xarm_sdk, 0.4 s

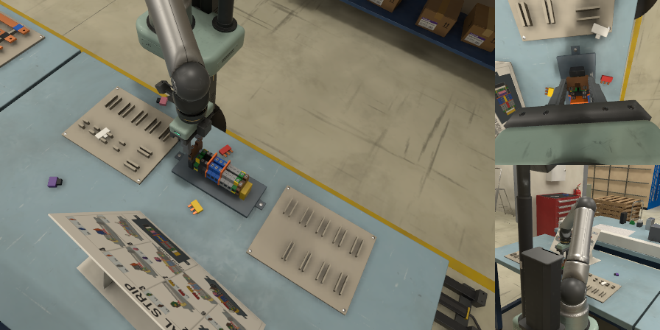R 426 375 107, 0 -1 -100, -100 -1 0, 41. Base. Camera 811 676 840, -48 -18 -86, -52 85 12
arm.set_servo_cartesian([426.4, 375.0, 106.7, 179.9, -0.3, -89.6])
arm.set_gripper_position(314)
base.move(0.0, 0.0, 0.0)

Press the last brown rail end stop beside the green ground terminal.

arm.set_servo_cartesian([427.4, 377.4, 103.3, 180.0, -0.2, -89.6])
arm.set_gripper_position(237)
